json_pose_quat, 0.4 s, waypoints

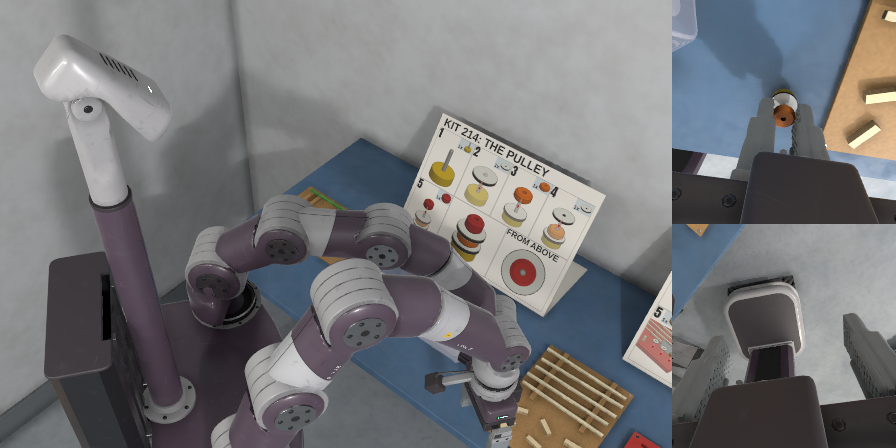R 428 -170 233, 0 0 -100, 0 -100 0, 94. L 522 14 39, -1 1 -100, 57 -82 -1, 18. Base. Camera 60 -737 1319, 16 69 -70, 97 -23 0
{"right": {"position": [0.428, -0.170, 0.233], "rotation": [0.000, 1.000, 0.000, -0.001], "gripper": 0.094}, "left": {"position": [0.522, 0.014, 0.039], "rotation": [0.005, -0.954, -0.301, 0.005], "gripper": 0.018}, "base": [0.000, 0.000, 0.000]}

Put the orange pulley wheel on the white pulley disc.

{"right": {"rotation": [0.001, 1.000, 0.000, -0.001]}, "left": {"position": [0.522, 0.014, 0.029], "gripper": 0.000}}
